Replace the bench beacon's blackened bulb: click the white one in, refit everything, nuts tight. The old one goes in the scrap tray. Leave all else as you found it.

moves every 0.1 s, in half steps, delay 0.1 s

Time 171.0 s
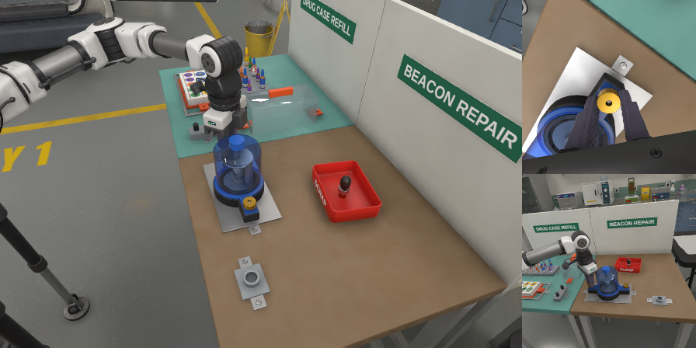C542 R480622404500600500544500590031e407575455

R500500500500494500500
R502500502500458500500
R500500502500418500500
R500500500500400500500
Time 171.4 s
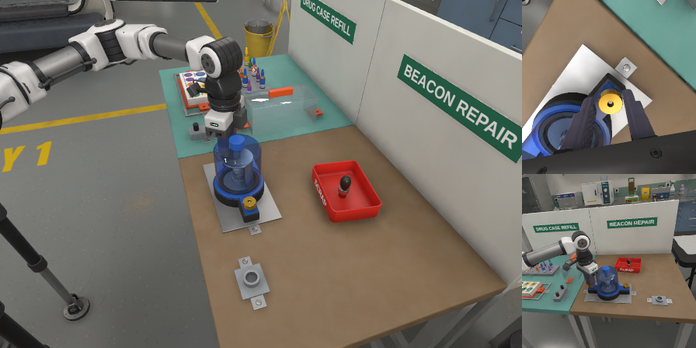C542 R480622404500600500524500597033e408576455

R500498500500398500500
R500498500500396498500
R500500500500396498500
R500500500500396500500
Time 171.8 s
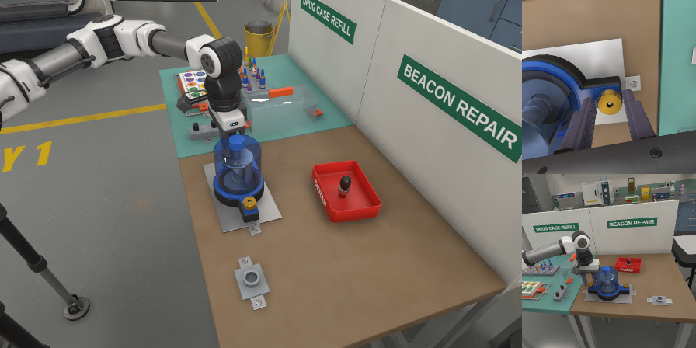C542 R480622404500600500450500587033e407574455

R500500500500396500500
R500500500500396500500
R500500502500396498500
R500500502500396498500
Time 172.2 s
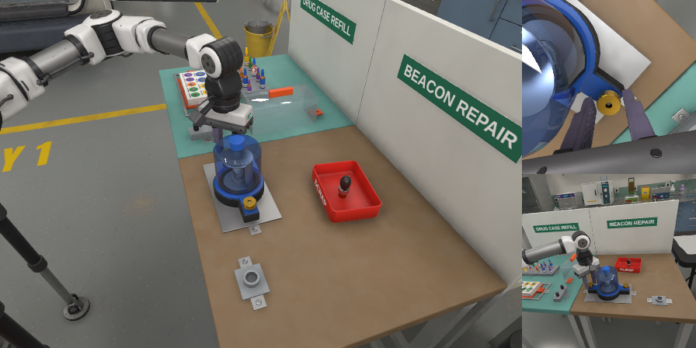C542 R480622404500600500404500527033e407571455

R500500500498396500500
R500500500498396500500
R500498500500398498500
R500498500500398498500
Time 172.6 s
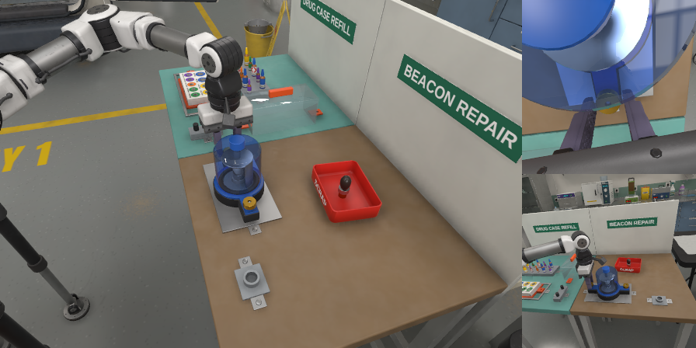C542 R480622404500600500412500452033e406568455

R500500500500396500500
R500500500500396500500e501488496
R500500498500396500500
R500500500500396498500
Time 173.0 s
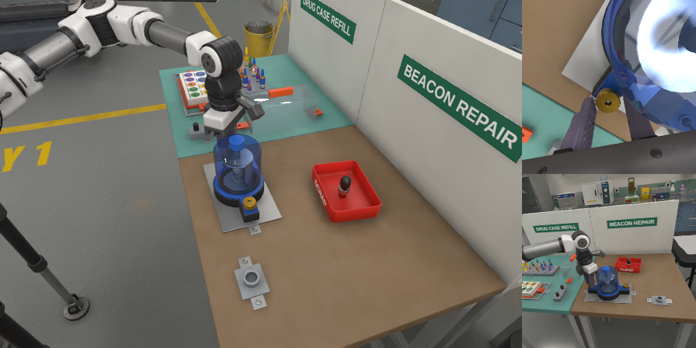C542 R480622404500600500470500404033e406565454

R500498500500396498500
R500500500500396500500
R500500500500398500500
R500500500500398498500
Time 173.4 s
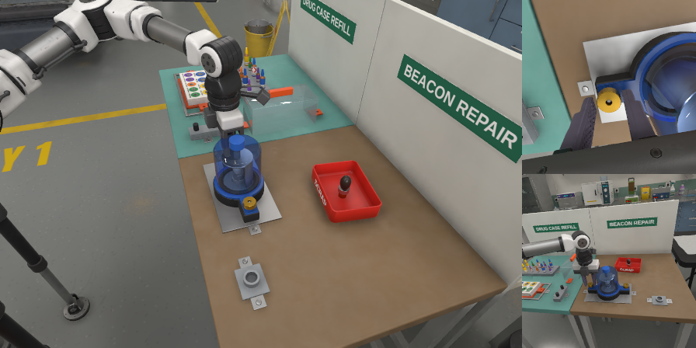C542 R480622404500600500546500411033e406560454

R500500502500396498500
R500498500500396500500
R500498500500404500500
R500500500500440500500e498492498
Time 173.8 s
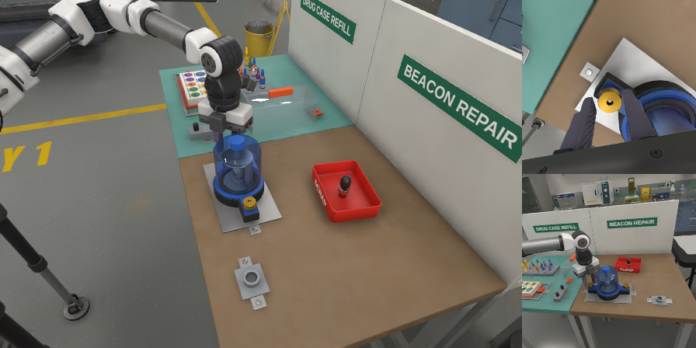C542 R480622404500600500595500467033e405555452

R500500500500478500500
R500500500500496500500
R500500500500500500487
hold
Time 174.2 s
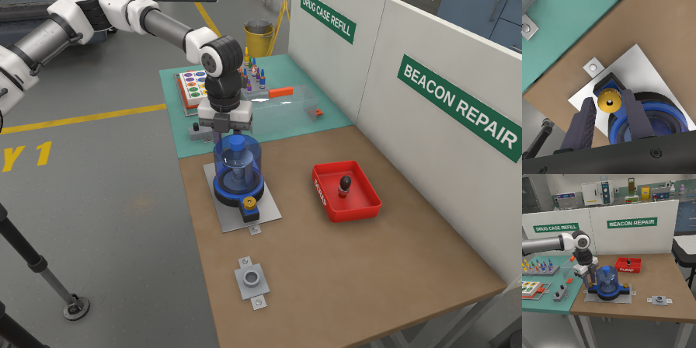C542 R480622404500600500599500485033e405554452

hold
hold
hold
hold
R498500500500544500500
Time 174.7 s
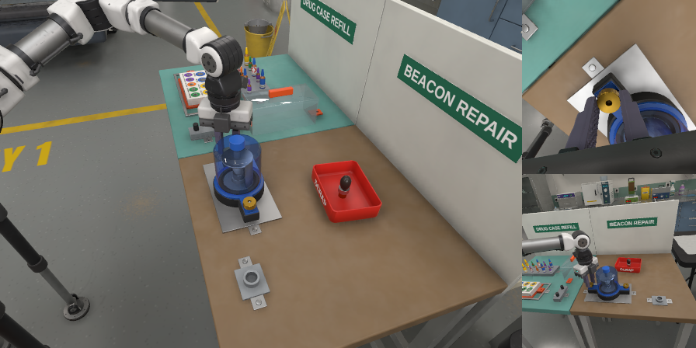C542 R480622404500600500599500485026e405554452

R498500500500586500490
R498500500500602502500
R498500500500604502500
R498500500500606502500
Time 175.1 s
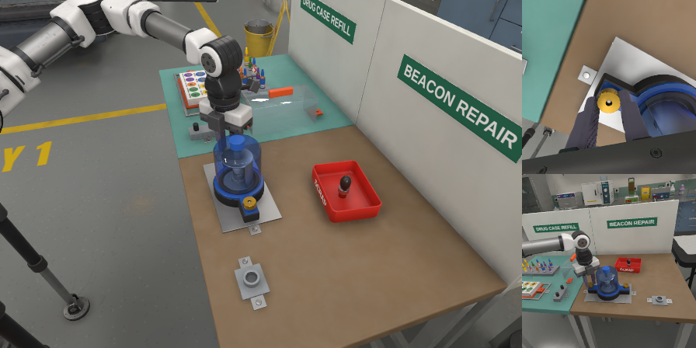C542 R480622404500600500580500440025e405557453

R498500500500606502500
R498500500500604502500
R498500500502604502500
R498500500502604502500
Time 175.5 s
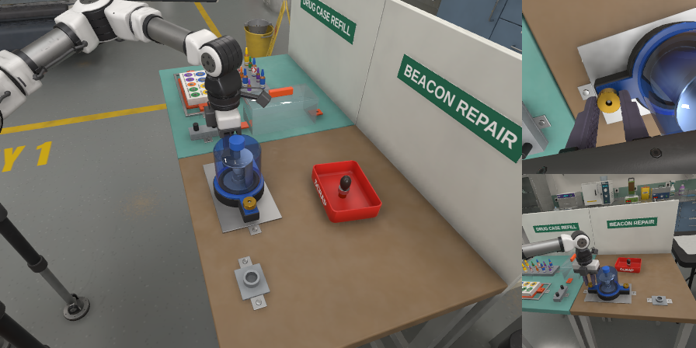C542 R480622404500600500515500401025e405562454

R498500500500606502500
R498500498500606500500
R498500498500604500500
R498500498500604502500e504522503
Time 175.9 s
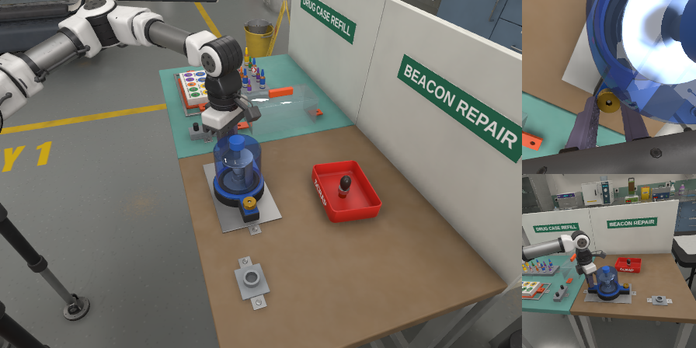C542 R480622404500600500441500419025e406565455

R498500498500604502500
R498500498500604502500
R498500498500606502500
R498500498502606502500
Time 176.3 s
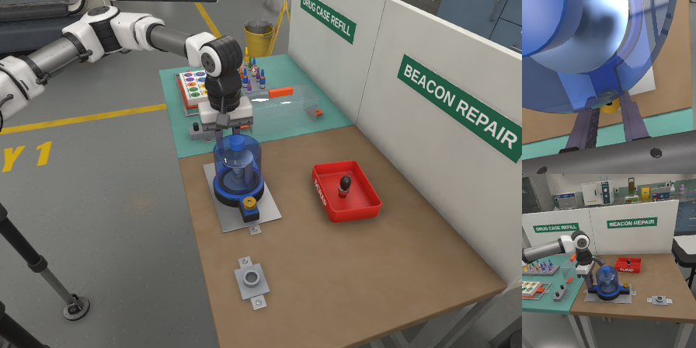C542 R480622404500600500402500482025e406569455

R498500498502604502500
R498500498500604502500
R498500498500604502500
R498500498500604502500
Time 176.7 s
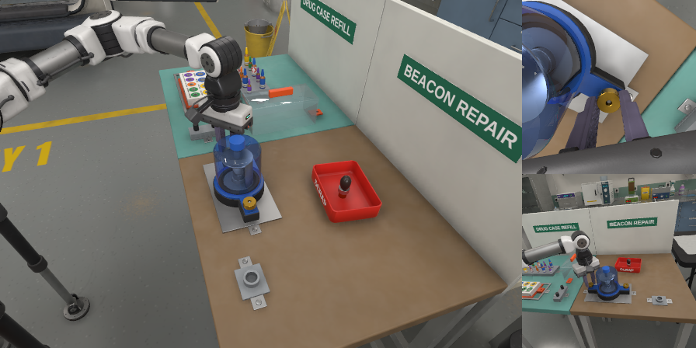C542 R480622404501600500417501556025e407572455

R498500498500606502500
R498500498502606502500e504514499
R498500498502604502500
R498500498502604502500
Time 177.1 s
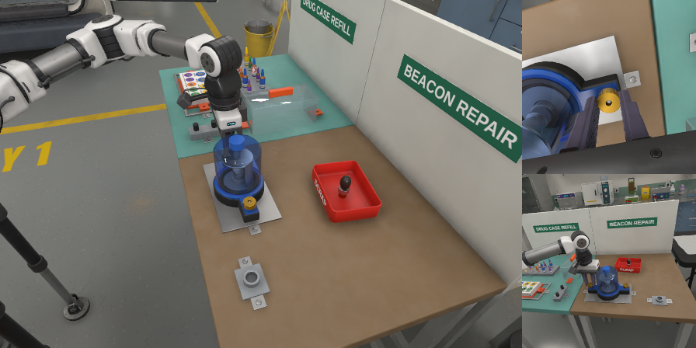C542 R480622404501600500480500598025e407574455

R498500498502598502510
R498500498502562502508
hold
R498500498500504500500
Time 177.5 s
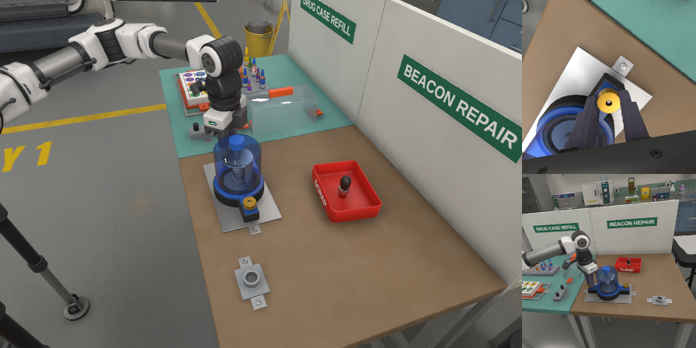C542 R480622404500600500543500590025e408576455

hold
hold
hold
hold
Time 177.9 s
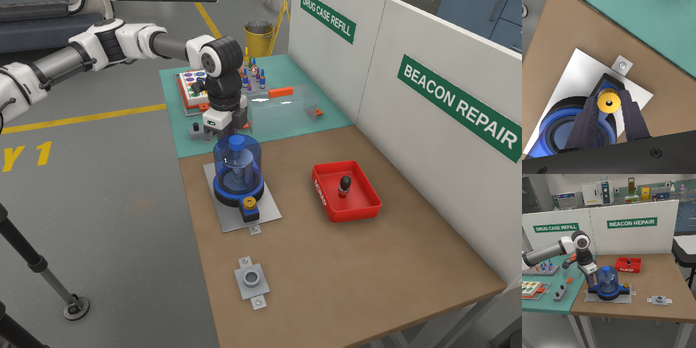C542 R480622404500600500545500589033e408576455

R500500500500492500500
R500500500500456500500
R500500500500418500500
R500500502500400500500
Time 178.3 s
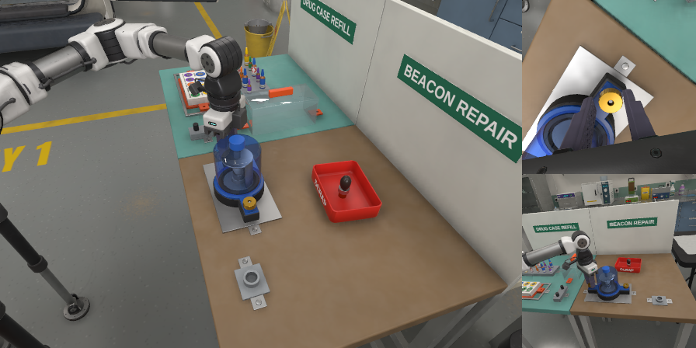C542 R480622404500600500532500595033e408575455

R500500502500398500500e500496500
R500500500500396498500
R500500498500396498500
R500500500500396500500
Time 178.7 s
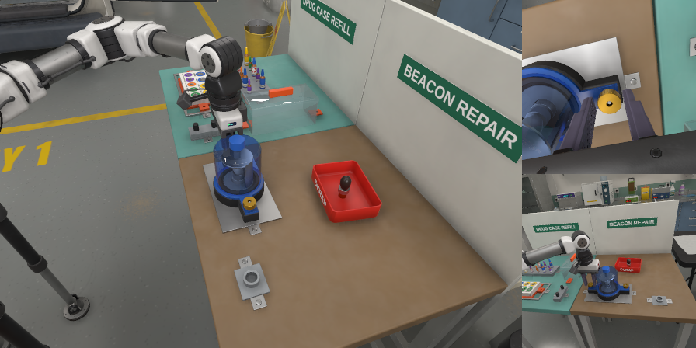C542 R480622404500600500450500587033e407573455

R500500500498396500500
R500500500500396500500
R500500502500396500500
R500498500500398498500
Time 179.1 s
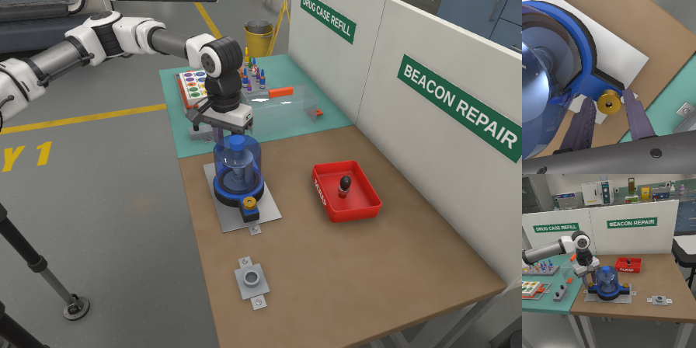C542 R480622404499600500404499527033e407570455

R500500500500398498500
R500500500500396500500
R500500500500396500500e498492500
R500500500500396498500
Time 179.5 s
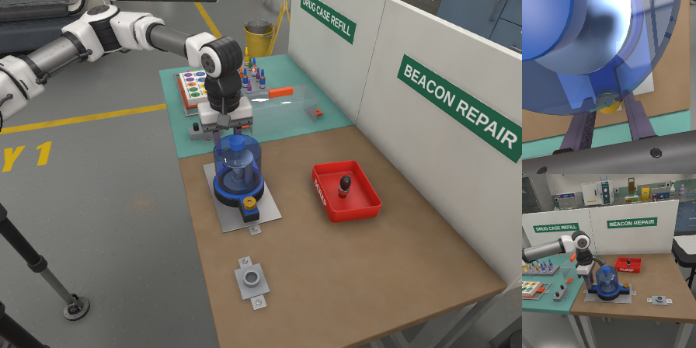C542 R480622404500600500408500461033e407568455

R500500500500396498500
R500498500500396500500
R500498500500396500500
R500500500500396498500
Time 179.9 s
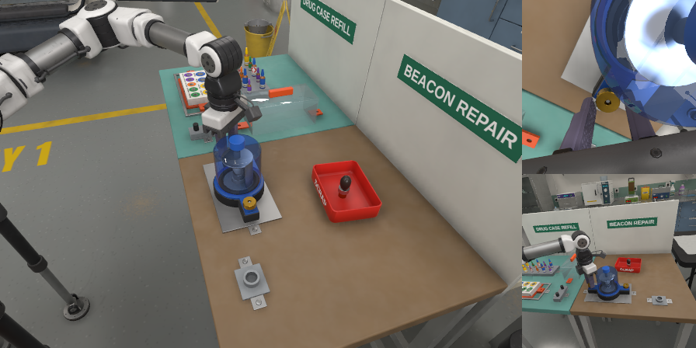C542 R480622404500600500461500408033e406565454

R500500500500398498500
R500500500500398500500
R500500500500396500500
R500500500500396498500
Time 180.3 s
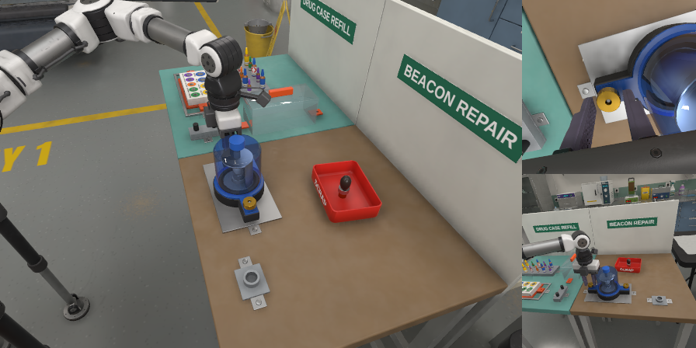C542 R480622404499600500545501411033e406560453

R500500500500396498500
R500500502500396500500
R500500500500404500500e499484496
R500500500500440498500
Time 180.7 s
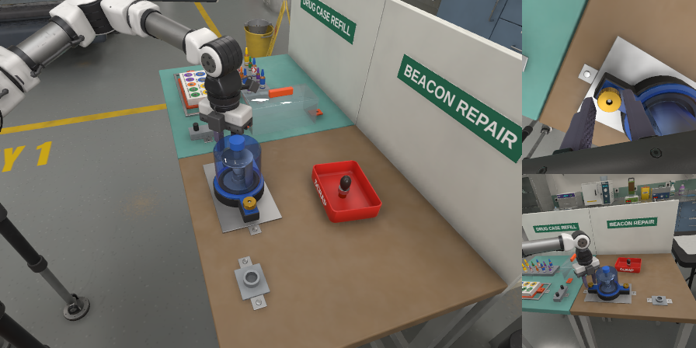C542 R480622404500600500595501468033e405555452

R500500500500478500500
R500500500500496500500
R500500500500500500486
hold
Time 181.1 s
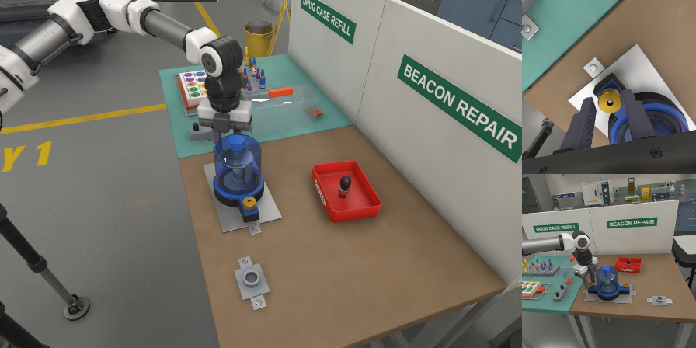C542 R480622404500600500599500485033e405555452

hold
hold
R498500500
hold
hold
R498500500500500500490
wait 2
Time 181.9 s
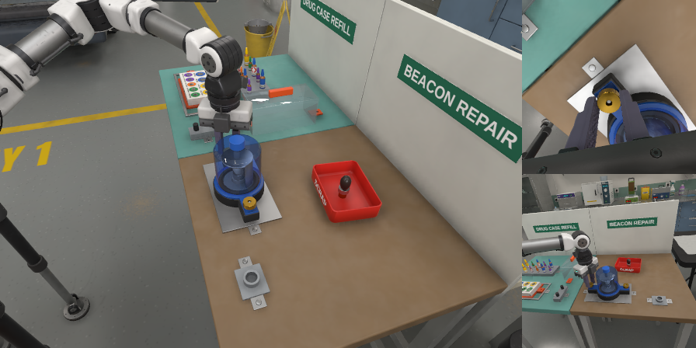C542 R480622404500600500599500485026e405555452

R498500500500544502500
R498500500500586502500
R498500500500602502500
R498500500500604502500
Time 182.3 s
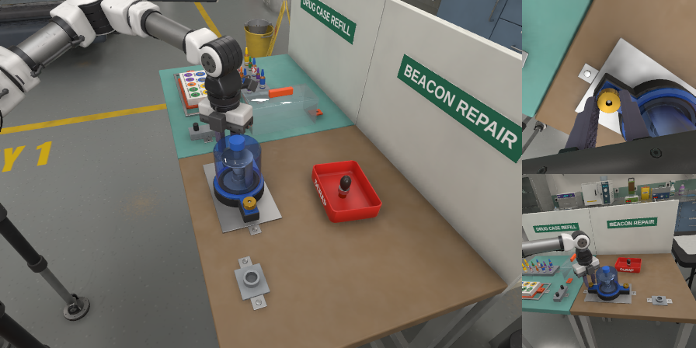C542 R480622404501600500580500440026e405558453

R498500500500604502500
R498500500502604502500
R498500500502604502500
R498500500502604502500
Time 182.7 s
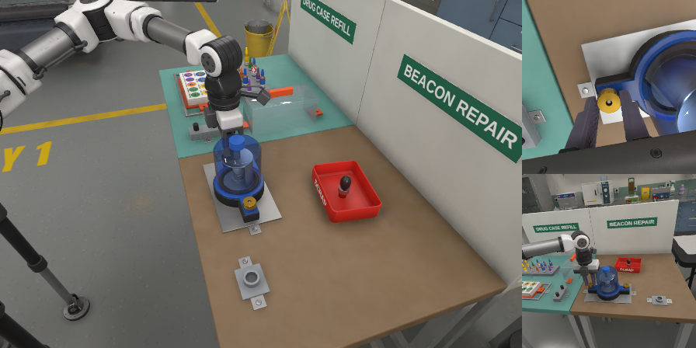C542 R480622404501600500524500403026e405561454

R498500500502604502500e506526503
R498500500502604502500
R498500498502604502500
R498500498500604500500
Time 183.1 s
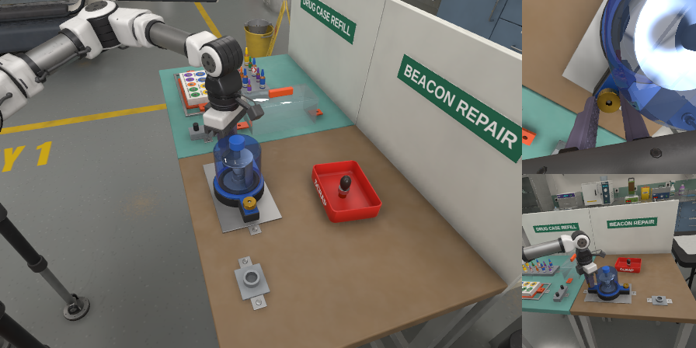C542 R480622404500600500442500419026e406567455

R498500498500604500500
R498500500500604502500
R498500498500604502500
R498500498500604502500
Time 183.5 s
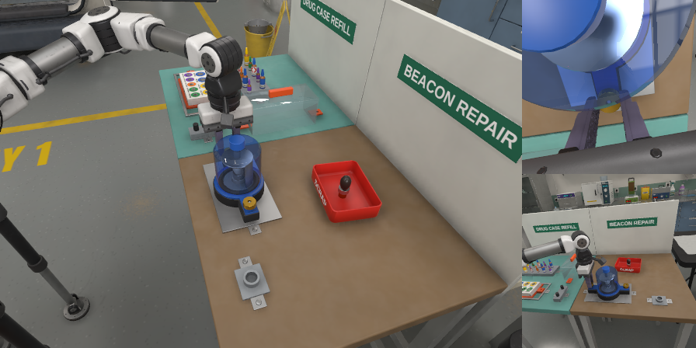C542 R480622404500600500404500473026e407569455

R498500498500604502500
R498500498502604502500
R498500498502604502500
R498500498500604502500
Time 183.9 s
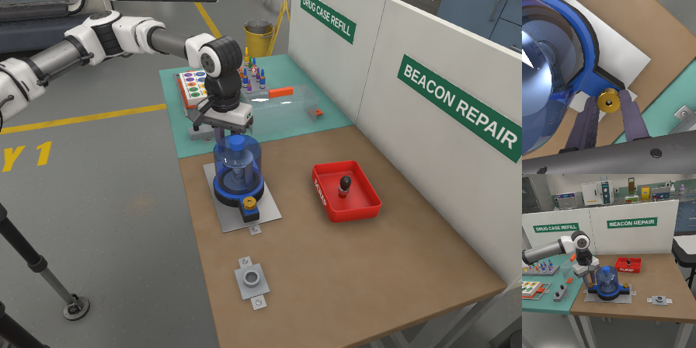C542 R480622404501600500412500548026e407571455

R498500498500604502500
R498500498500604502500e504514499
R498500498502604502500
R498500498502604502500
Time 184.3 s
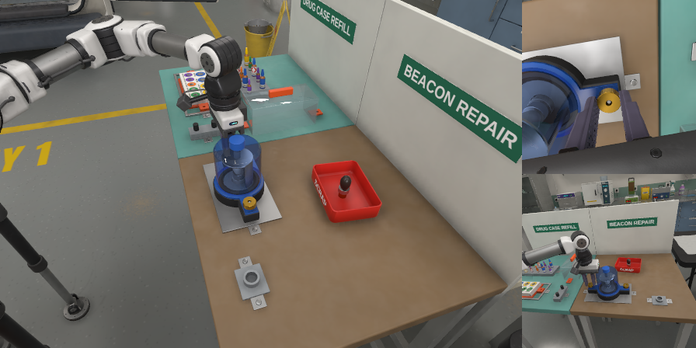C542 R480622404501600500471501596026e407574456

R498500498502604502500
R498500498502598502510
R498500498502562502507
hold
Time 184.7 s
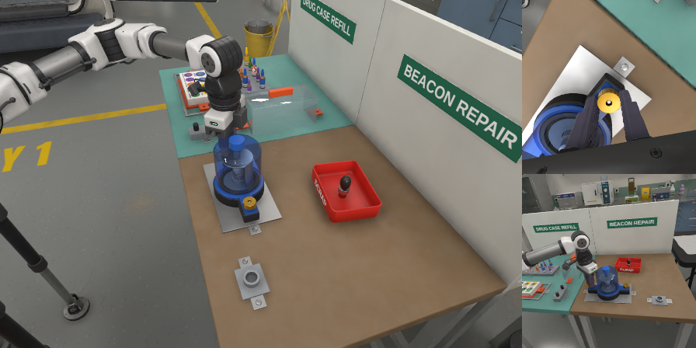C542 R480622404500600500541500591026e407576455

hold
R498500498500500500500
hold
R500500500500492500500
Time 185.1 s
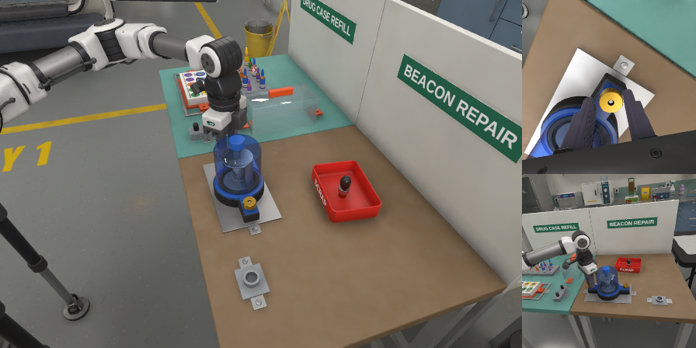C542 R480622404500600500545500589033e408576455

R500500500500456500500
R500500500500418500500e500498500
R500500502500398500500
R500500500500394498500
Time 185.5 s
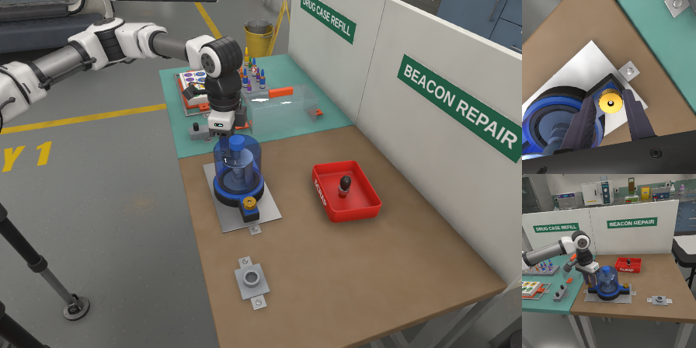C542 R480622404500600500506500600033e408575455

R500500500500394498500
R500498500500396500500
R502500500500396500500
R500500500500394500500
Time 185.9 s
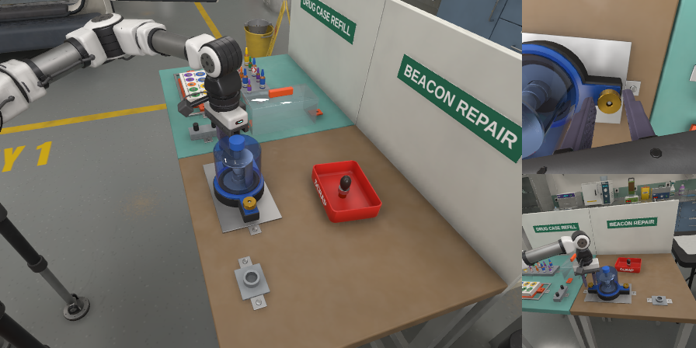C542 R480622404500600500433500575033e407573455

R500500500500394500500
R500498502500396498500e496492501
R500500500500396498500
R500500500500394498500
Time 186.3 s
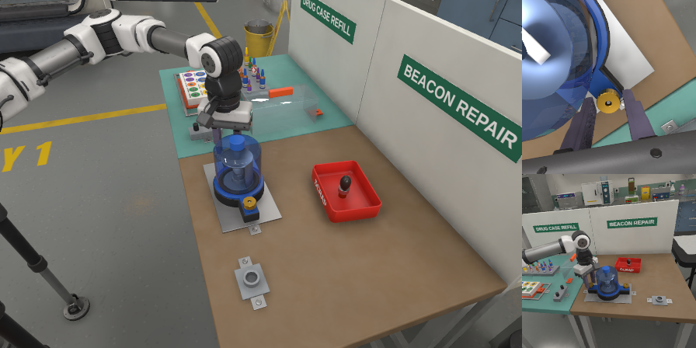C542 R480622404500600501400500506033e407570455

R500500500500394500500
R500500500498396500500
R500500500500396498500
R500500500500394498500
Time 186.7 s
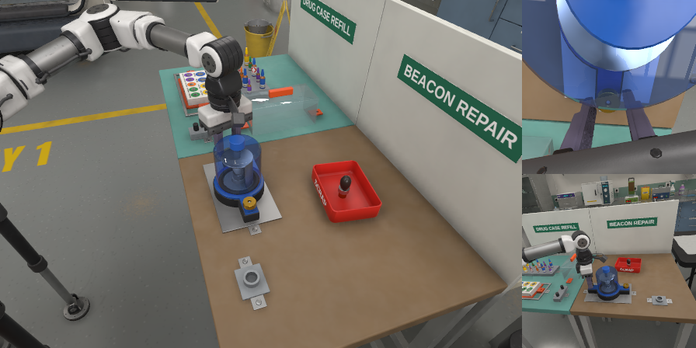C542 R480622404500600500425500434033e407568455

R500500500500394498500
R500500500500396500500e498492500
R500500500500396500500
R500500500500396498500
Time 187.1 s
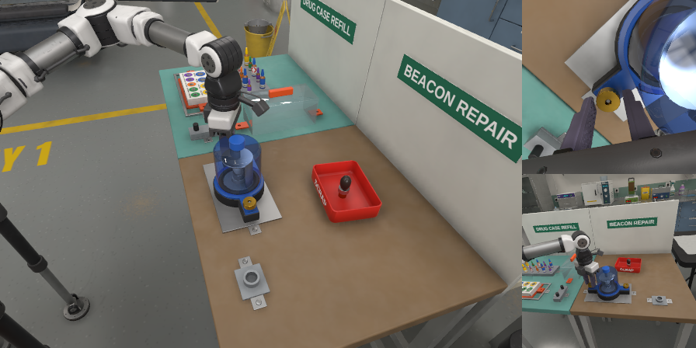C542 R480622404500600500494500400033e406564454

R500498500500394498500
R500498500500394500500
R500500500500396500500
R500500500500396498500
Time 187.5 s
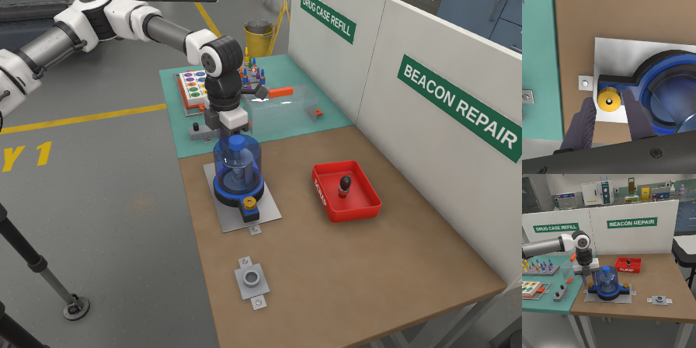C542 R480622404500600500566501425033e406560454

R500500502500394498500
R500500500498394500500
R500500500500396500500
R500500500500402500500
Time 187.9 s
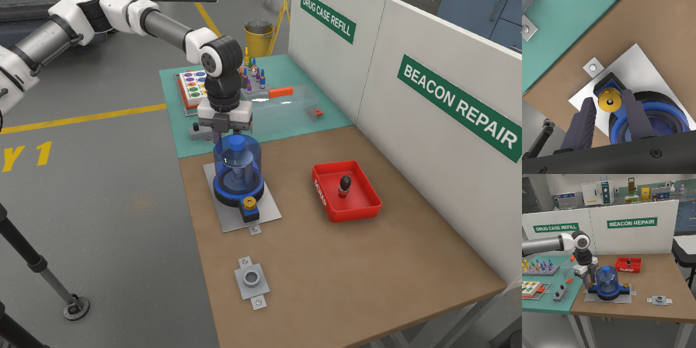C542 R480622404500600500600500494033e405555452

R500498500500438500500
hold
R500500500
R500500500500500500487
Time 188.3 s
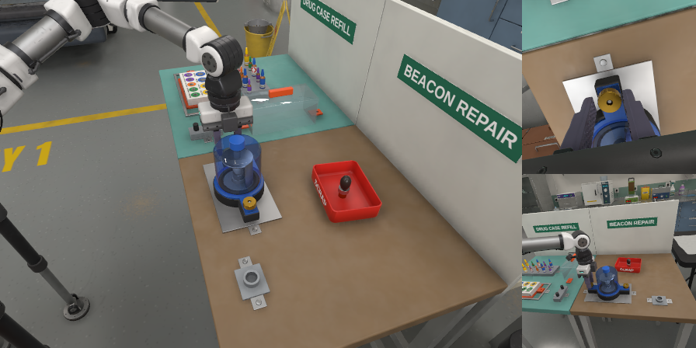C542 R480622404500600500595500530033e405552451

hold
R500500500
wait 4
R498500500500500500490
hold
hold
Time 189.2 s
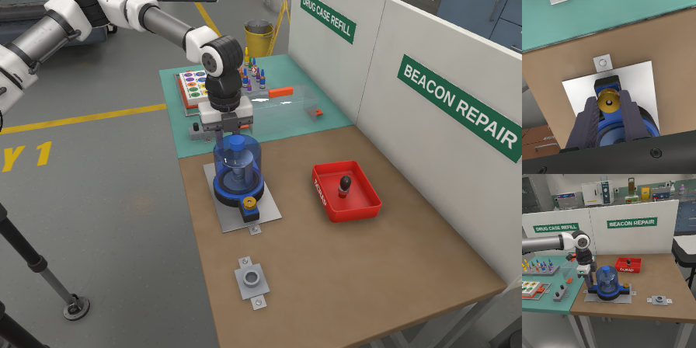C542 R480622404500600500595500530025e405552451

R498500500500544500500
R498500500500586500500
R498500498500604500500
R498500498500606502500
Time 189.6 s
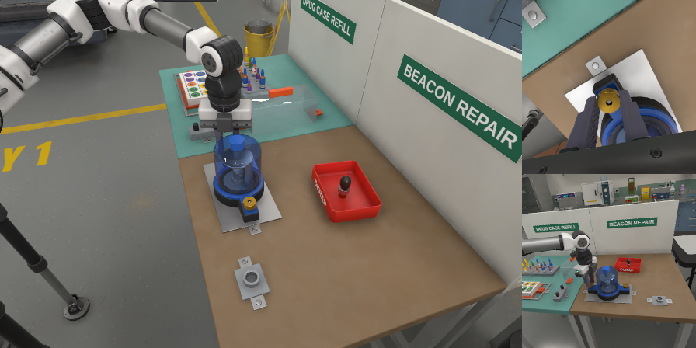C542 R480622404500600500600500491025e405554452

R498500498500606502500e505534509
R498500500500606502500
R498500500500606502500
R496500497500606502500
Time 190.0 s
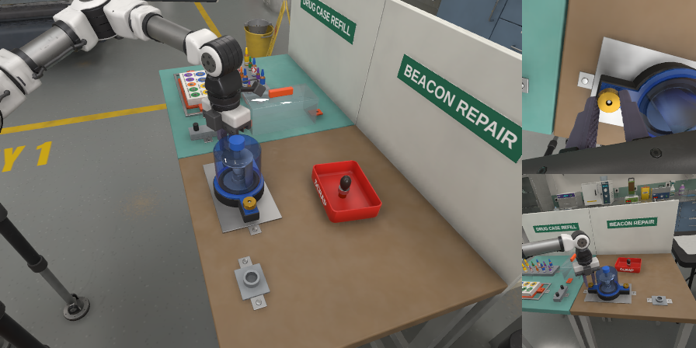C542 R480622404500600500564500423025e405560454

R496500497502606502500
R496500497502606502500
R496500499502606502500
R496500499500606502500
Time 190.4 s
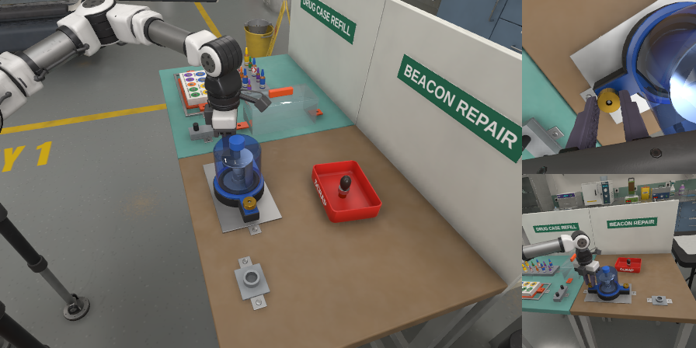C542 R481622404501600500492500400025e406564454

R496500499502606502500
R498500500502606502500
R498500500502606502500
R498500500502606502500
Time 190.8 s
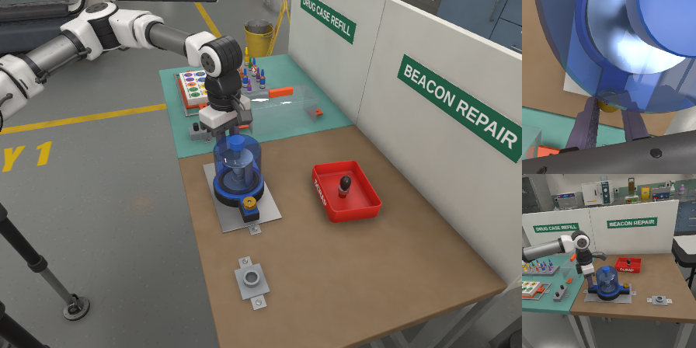C542 R480622404501600500424501435025e406567455

R498500500500606502500
R498500500500606502500
R498500500500606502500e504520501
R498500500502606502500
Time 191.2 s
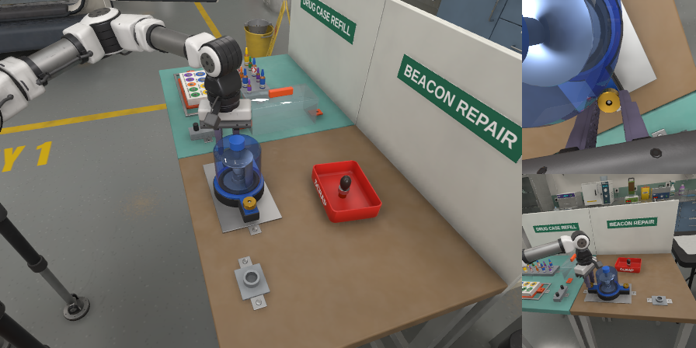C542 R480622404501600500400501507025e407570455

R498500500502604502500
R498500500502604502500
R498500500502604502500
R498500498502606502500
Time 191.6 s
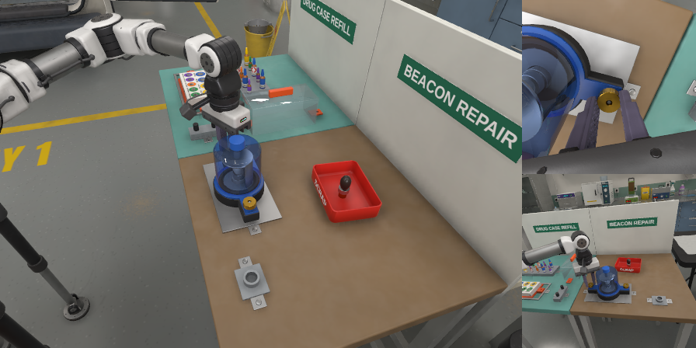C542 R480622404501600500441500581025e407573455

R498500498500606502500
R500500500500600502500
R502500500500566500500
hold
